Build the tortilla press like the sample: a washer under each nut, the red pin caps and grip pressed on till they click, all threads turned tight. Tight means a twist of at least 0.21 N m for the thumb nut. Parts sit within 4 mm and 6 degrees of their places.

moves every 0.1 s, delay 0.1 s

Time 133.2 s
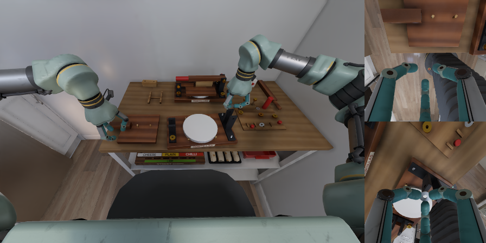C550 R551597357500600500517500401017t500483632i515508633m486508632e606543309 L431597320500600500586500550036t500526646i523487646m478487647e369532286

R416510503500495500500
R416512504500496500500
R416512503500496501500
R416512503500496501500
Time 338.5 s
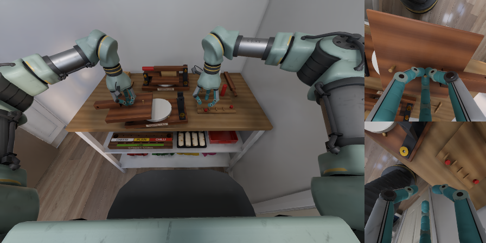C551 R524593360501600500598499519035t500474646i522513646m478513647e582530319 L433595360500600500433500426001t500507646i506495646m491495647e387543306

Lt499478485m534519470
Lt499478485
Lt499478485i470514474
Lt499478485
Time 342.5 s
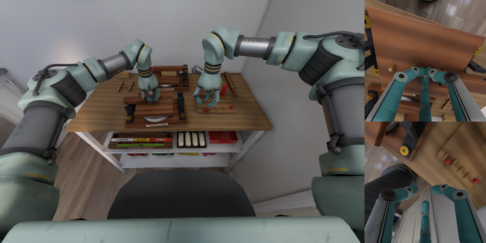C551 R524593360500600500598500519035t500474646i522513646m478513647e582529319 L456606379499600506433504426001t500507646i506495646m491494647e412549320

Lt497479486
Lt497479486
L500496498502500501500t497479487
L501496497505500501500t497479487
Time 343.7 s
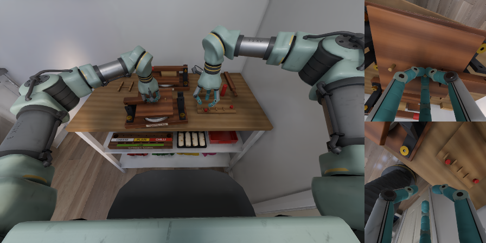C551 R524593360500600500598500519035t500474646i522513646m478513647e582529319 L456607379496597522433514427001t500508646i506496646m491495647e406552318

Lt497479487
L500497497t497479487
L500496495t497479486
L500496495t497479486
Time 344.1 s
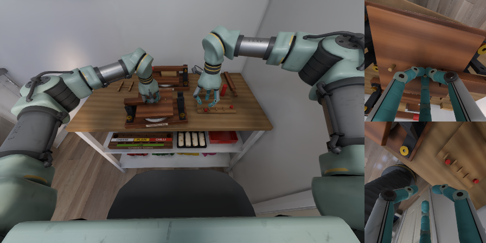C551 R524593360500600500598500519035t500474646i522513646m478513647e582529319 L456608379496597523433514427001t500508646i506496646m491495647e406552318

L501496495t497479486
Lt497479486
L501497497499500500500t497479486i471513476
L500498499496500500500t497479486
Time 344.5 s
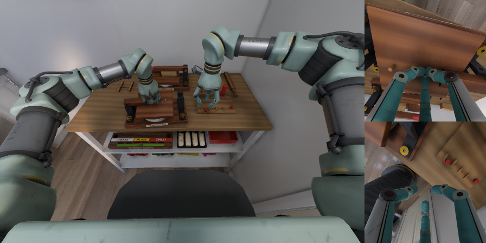C551 R524593360500600500598500519035t500474646i522513646m478513647e582529319 L456608378496597523433514427001t500508646i506496646m491495647e405552317

L500499500493500499500t497479487
L500499501491500499500t497479487
L500500501490500499500t497479486
L500500502490500499500t497479486
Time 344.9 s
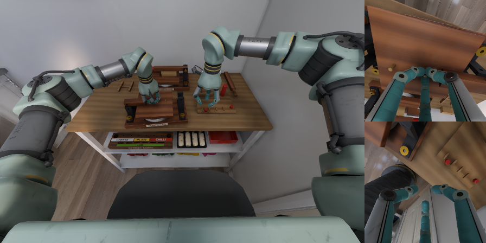C551 R524593360500600500598500519035t500474646i522513646m478513647e582529319 L456608378497599517433511427001t500508646i506496646m491495647e407552318

L500500502492500499500t497479486
Lt497479486
Lt497480486
L500497498499500500500t497480487
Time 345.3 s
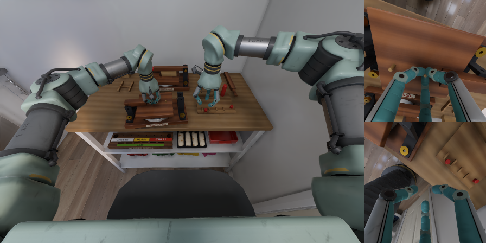C551 R524593360500600500598500519035t500474646i522513646m478513647e582529319 L456610379498600507433504426001t500507646i506496646m491495647e411552320

L500496498t497480487
Lt497480487
Lt497480487
L501497498t497480487
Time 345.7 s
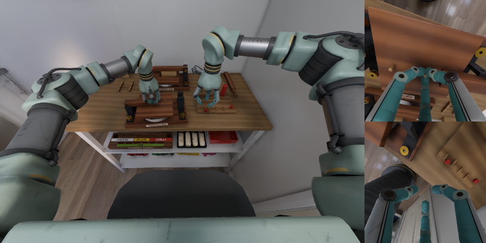C551 R524593360500600500598500519035t500474646i522513646m478513647e582529319 L456610379498600506433503426001t500508646i506496646m491495647e412551320

L501500498t497480487
L501502498t497480487i471513477
L500503498t497480487
L500503498t497480487
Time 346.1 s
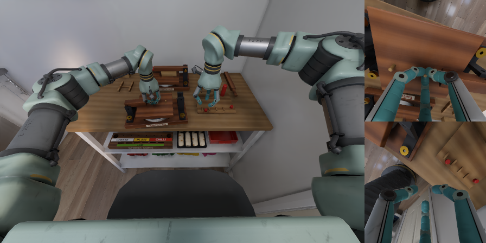C551 R524593360500600500598500519035t500474646i522513646m478513647e582529319 L456610379498600506433503426001t500508646i506496646m491495647e412552320

L500504499t497480487
L500504499t497480487
L501504499t497480487
L501504498t497480487
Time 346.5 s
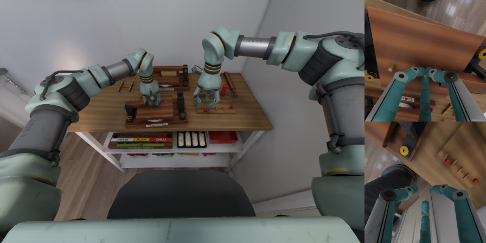C551 R524593360500600500598500519035t500474646i522513646m478513647e582529319 L456613379498600506433503426001t500508646i506496646m491495647e412553320

L501504498t497480487
L500503498t497480487
Lt497480487
L500496498t497480487
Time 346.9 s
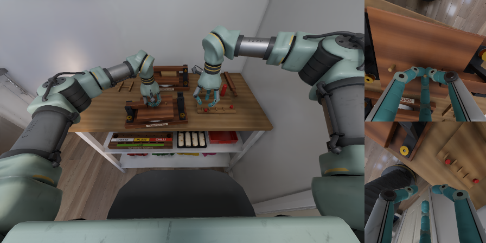C551 R524593360500600500598500519035t500474646i522513646m478513647e582529319 L457614379498600507433504426001t500507646i506496646m491495647e412555320

Lt497480487
Lt497480487
Lt497480487
Lt497480487
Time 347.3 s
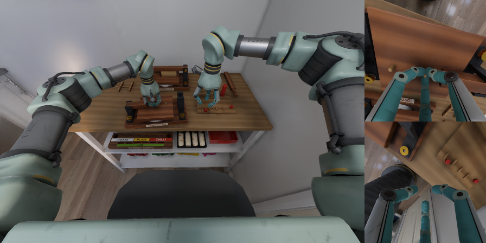C551 R524593360500600500598500519035t500474646i522513646m478513647e582529319 L456614379498600506433503426001t500508646i506496646m491495647e412554320

Lt497480487
L500499498t498484491i476511483m530516476
L500498498t499494497i490504495m513507493
Lt500501500i501500500m499500500
Lt500502500i502499500m498499500
Lt500503499i502498499m498498499
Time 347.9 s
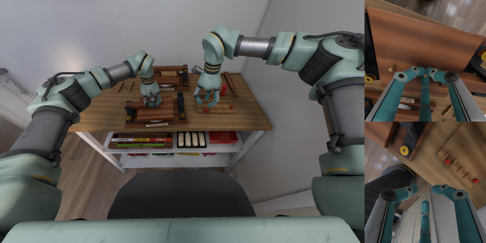C551 R524593360500600500598500519035t500474646i522513646m478513647e582529319 L456614379498600507433504426005t500509647i508495647m489494648e412554320

Lt500503499i503498499m498498499
Lt500508500i508496500m494496499
Lm495497500
Lm496498500
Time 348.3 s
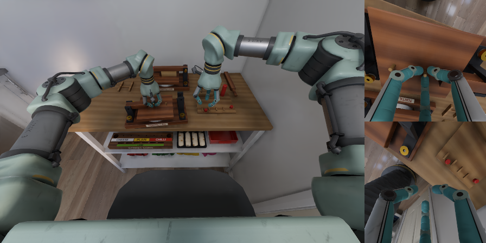C551 R524593360500600500598500519035t500474646i522513646m478513647e582529319 L456614379498600506433503426015t500515646i513492646m486491646e412554320

Li502499500m499500500
Lt500501500
R500499500501499499500t500502500i499499500m501499500 L500497499
R501500512504488495500t500505498i494497498m506496497 L500489499
R502501527509475491500t500501500i499500500m501499500 L500479499
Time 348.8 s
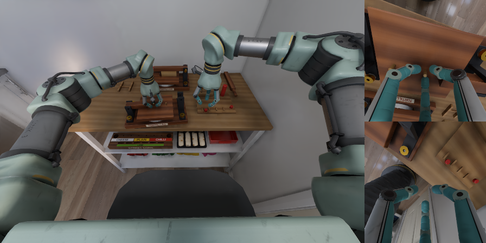C551 R524593360501600501598499520034t500475646i522512646m478513646e582529319 L456614379498600506433503426022t500519646i516491646m483490647e412554320

R502503540512463486500t500506498i493496497m508495497 L500470498
R503503548515456483500t500498501i502501501m498501501 L500466498
R504504551515453480500m498501501 L500472498
R504504553514452478500
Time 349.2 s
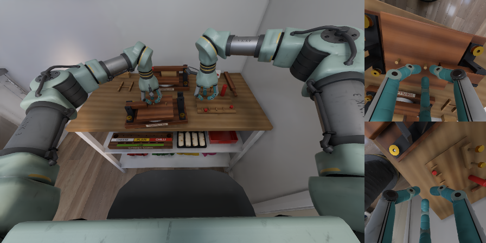C551 R525594373512598515583482553026t500478646i518510645m482510645e575527321 L456606379498600507433504426022t500519646i516491646m483490647e412550320

R505504553513453475500i502501501
R505504553512454472500 L500496499
R505505553511455470500
R504505553509456468500
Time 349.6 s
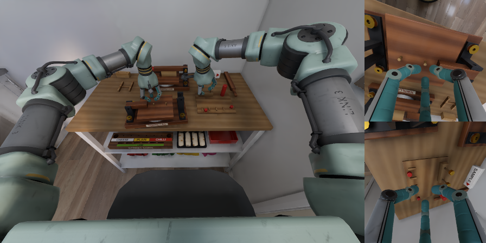C551 R527596390524590537540456581032t500476646i521512646m479512646e567526323 L456603379498600506433503426022t500519646i516491646m483490647e412547320

R504506553508458465500
R504508553507460463500
R505514552505463460500
R505520551504466459500
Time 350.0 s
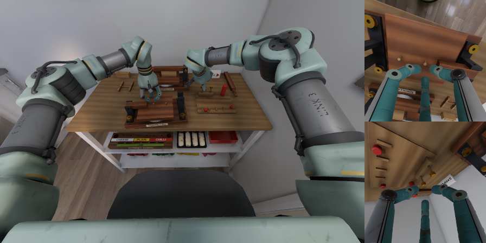C551 R528598408533575557483445582032t500476646i521512646m479512646e557529325 L456603379498600506433503426022t500519646i516491646m483490647e412547320

R504527543503472464500
R503531532503479473500
R502525518502488484500
R501515507501494492500
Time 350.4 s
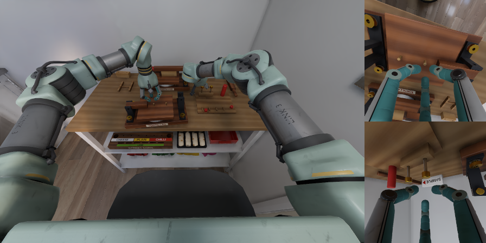C551 R530606422539560570442457569032t500476646i521512646m479512646e545541326 L456603379498600506433503426022t500519646i516491646m483490647e413547320

hold
hold
hold
hold
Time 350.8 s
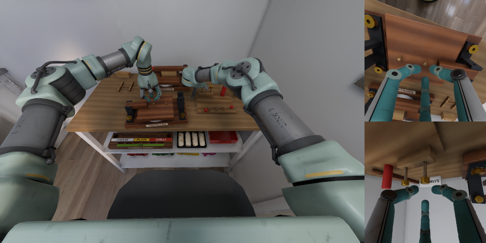C551 R529608423539558572438459567032t500476646i521512646m479512646e543545327 L456603379498600507433504426022t500519646i516491646m483490647e412547320

hold
hold
L501499499
R501498497
L501499499
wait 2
R501503497
R501508497501500500500 L501499498
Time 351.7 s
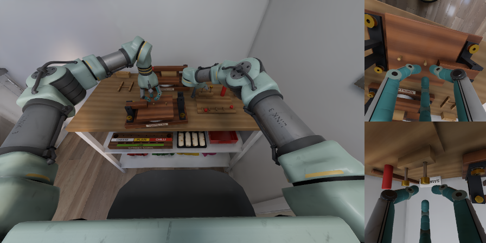C551 R529608423539558572438459567032t500476646i521512646m479512646e543545327 L457603379498600506433503426022t500519646i516491646m483490647e413547320

R501512497
R500513497
R500509497
hold
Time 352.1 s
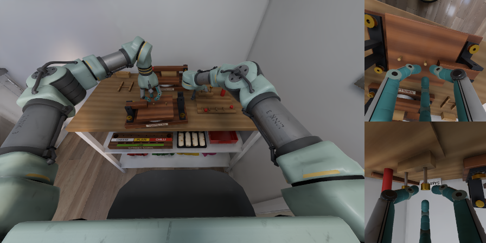C551 R529612423539557572438459567032t500476646i521512646m479512646e542548327 L457603379498600506433503426022t500519646i516491646m483490647e413547320

hold
R501499498
Rt500504500i497498500m503498500
Ri496498500m504498500
Rt500505500i496498500
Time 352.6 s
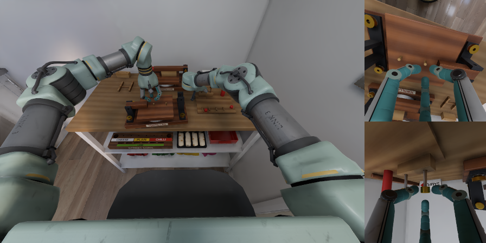C551 R529613423539557572438459567031t500476646i520512646m480512646e542549327 L457603379498600506433503426022t500519646i516491646m483490647e413547320

Rt500505500i496498500m504498500
Rt500502499i498499499m502499499
Rt500506497i492495496m508496496
Rt500510495i486491492m513493493
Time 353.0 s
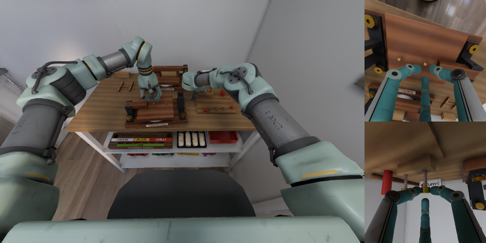C551 R529613423539557572438459567022t500481647i517510647m484509646e542549327 L457603379498600506433503426022t500519646i516491646m483490647e413547320

Rt500512494i485490491m514492492
Rt500511495m509494495
Ri487488492
Rm502499500
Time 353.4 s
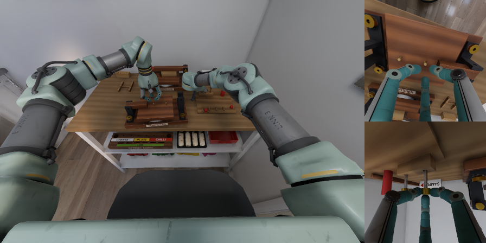C551 R529613423539557572438459567009t500484645i514511645m496502639e542549327 L457603379498600506433503426022t500519646i516491646m483490647e413547320

hold
hold
hold
R501491498i488487492m502499499 L488495488496504495500t500505500i504498500m496498500
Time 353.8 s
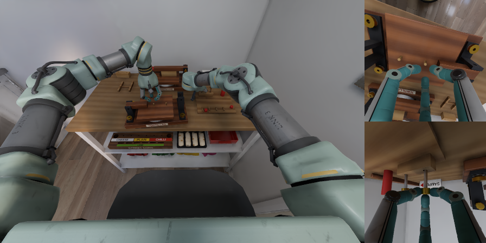C551 R529613423540557572438459567009t500483645i514511646m497502640e542549327 L457603379498600506433503426022t500519646i516491646m483490647e413547320

R501483498 L475492476492508490500i505497500
R501476498 L457488462487513484500m496498500
R499473496 L446486452484516480500
R498469492499500501500i489486492 L440485446482518478500
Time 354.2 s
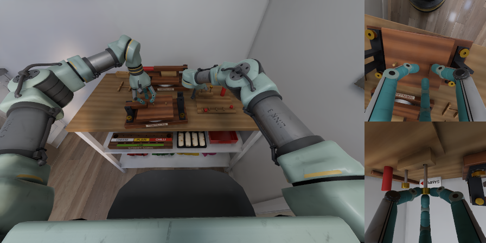C551 R529609423539557572438459567009t500483645i514510646m497502640e542546326 L449601372508600498427504431031t500524646i520488646m480488647e404547317

R496467485496500502500 L440485445482518476500
R492466468491499504500m503500498e517462496 L445486448484517477500
R486470450486498506500e522455493 L450486452486516477500
R483477437483498508500e525456492 L454487455488514478500
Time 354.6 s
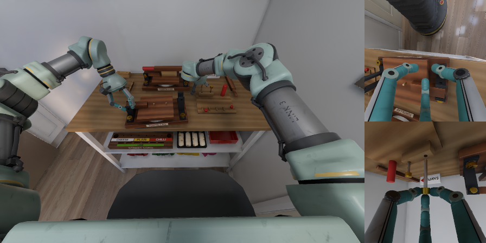C551 R528600418538562569438461568009t500483645i514510646m497502639e546537326 L431597355530592476418512445032t500524646i521488646m479488647e387548306

R481484433482498508500 L455488457489513478500
R481491432481498509500i489485492 L455489457489513479500
R481495433481498509500 L456489458490512479500
R481498434481498509500 L461490462491511481500
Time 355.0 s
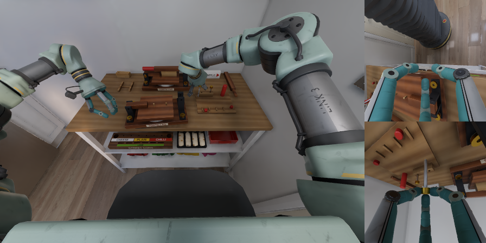C550 R521596398530576557440469573009t500483645i514510646m498502639e554523323 L417594342545580460415526454032t500524646i521488646m479488647e376548297

R481499434482498509500 L467491468492509484500
R481500434482498509500 L479494478495506489500
R481499434481498509500 L490496488497504494500
R482499434481498509500
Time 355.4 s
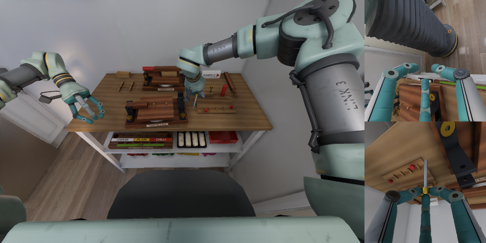C550 R515596378521588542441478577009t500483645i514510646m498502639e559517321 L407591333554568450416537459032t500524646i521488646m479488647e372546291

R482499435481498509500
R481499435481498509500i489484492m501499500
R481500435481498509500
R481500434482498509500e510510502
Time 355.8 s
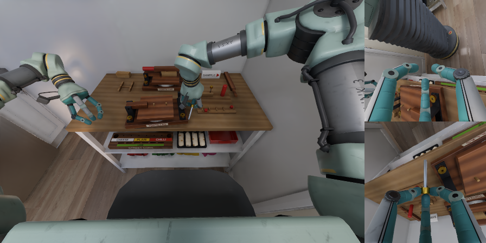C551 R509596357512596524440488579009t500483645i515509646m498502639e564515319 L407591332554567449416537460032t500524646i521488646m479488647e371546291

R482500436482497509500
R484499442484498508500
R486499450486498507500
R491499466490499504500
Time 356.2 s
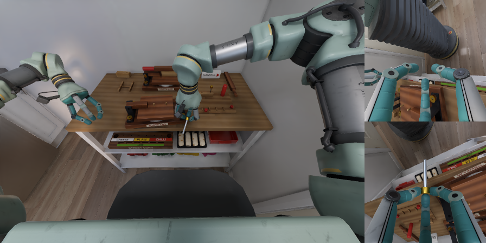C550 R503597338503600506439497579009t500483646i515509646m498502639e567517320 L407591332554567449416537460032t500524646i521488646m479488647e372546291

hold
hold
hold
R501499498
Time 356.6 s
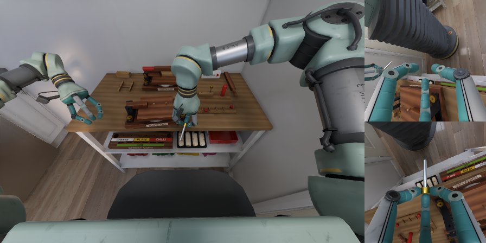C550 R501597331500600500439501579009t500483646i515509646m498502639e568518320 L407591332554567449416537460032t500524646i521488646m479488647e372546291

Ri489484491m499500500
hold
hold
Ri488485490m501499499
L502498497
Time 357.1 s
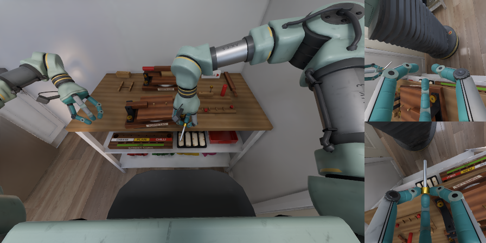C550 R501597331500600499439501579009t500483646i515509646m498502639e568518320 L407591332554567449416537460032t500524646i521488646m479488647e372546291

hold
R501499499i490484491m499501501
hold
hold
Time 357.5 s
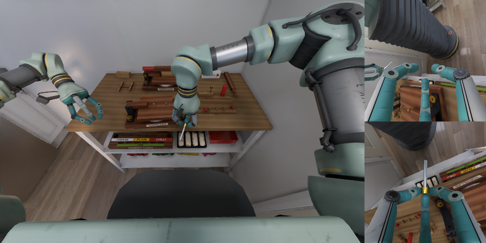C550 R501597331500600499439501579009t500482646i514509646m498502639e568518320 L407591332554567449416537460032t500524646i521488646m479488647e371546291

Rt500511495i489485491m501499499 B500500498
B502501493
B504503485
B506505476
